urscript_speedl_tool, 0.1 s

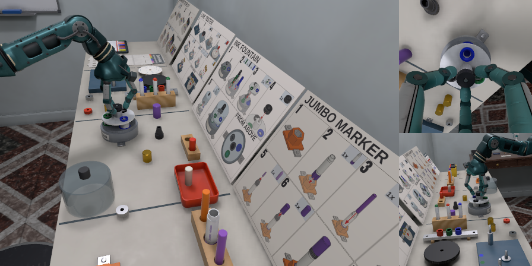R -237 421 773, 0 100 0, -93 0 -36, 34, tips 0 -25 152, 23 13 152, -22 13 152. Camera 1361, 2 55 83, 100 -4 0

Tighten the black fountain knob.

speedl(in_tool([-0.005, 0.002, 0.000, -0.06, -0.06, -0.16]), a=5)
rq_move(229)
set_thumb([0.000, 0.107, -0.029])
set_index([-0.128, -0.070, -0.049])
set_middle([0.118, -0.080, -0.049])
